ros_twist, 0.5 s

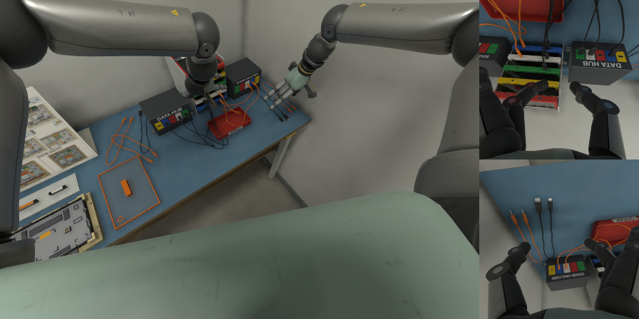R 658 -316 143, 21 18 -96, -40 91 9, 87, tips 0 -57 146, 23 103 129, 0 48 147, -23 102 129. L 673 41 211, 56 18 -81, -35 94 -4, 34, tips 0 26 145, 23 -102 129, 0 -25 147, -23 -103 129. Base. Camera 121 -15 659, 47 -9 -88, -19 -98 0

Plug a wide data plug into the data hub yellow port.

right_twist: {linear: {x: 0.062, y: 0.007, z: -0.159}, angular: {x: -0.07, y: 0.07, z: -0.25}}
right_gripper: {position: 0.052}
right_thumb: {thumb_x: 0.000, thumb_y: 0.024, thumb_z: -0.012}
right_index: {index_x: 0.000, index_y: 0.000, index_z: 0.000}
right_middle: {middle_x: 0.000, middle_y: -0.036, middle_z: -0.029}
right_ring: {ring_x: 0.000, ring_y: 0.000, ring_z: 0.000}
left_twist: {linear: {x: 0.000, y: 0.000, z: 0.000}, angular: {x: 0.00, y: 0.00, z: 0.00}}
left_gripper: {position: 0.033}
left_thumb: {thumb_x: 0.000, thumb_y: 0.000, thumb_z: 0.000}
left_index: {index_x: 0.000, index_y: 0.000, index_z: 0.000}
left_middle: {middle_x: 0.000, middle_y: 0.000, middle_z: 0.000}
left_ring: {ring_x: 0.000, ring_y: 0.000, ring_z: 0.000}
cmd_vel: {linear: {x: 0.000, y: 0.000}, angular: {z: 0.000}}
